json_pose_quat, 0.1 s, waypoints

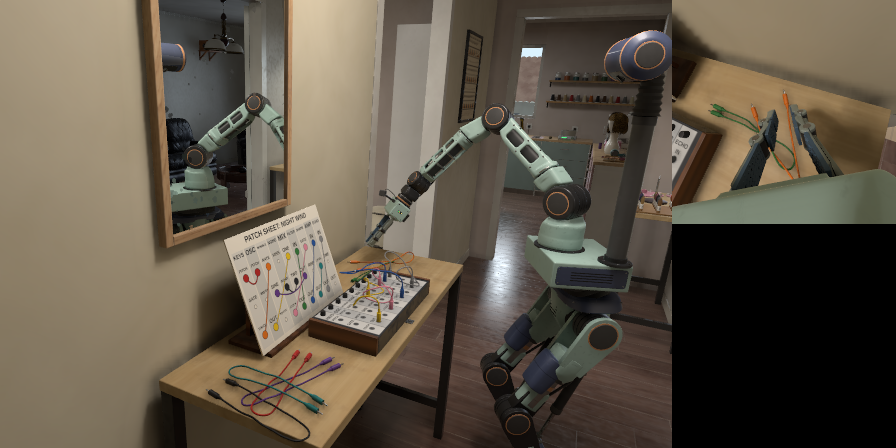R 630 -229 897, 58 12 -81, 20 -98 0, 24. Base. Camera 622 1502 1450, 8 -96 -28, -99 -9 3
{"arm": {"position": [0.630, -0.229, 0.897], "rotation": [0.031, -0.945, -0.096, -0.310], "gripper": 0.024}, "base": [0.000, 0.000, 0.000]}

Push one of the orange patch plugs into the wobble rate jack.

{"arm": {"position": [0.632, -0.233, 0.883], "rotation": [0.024, -0.945, -0.082, -0.314]}}
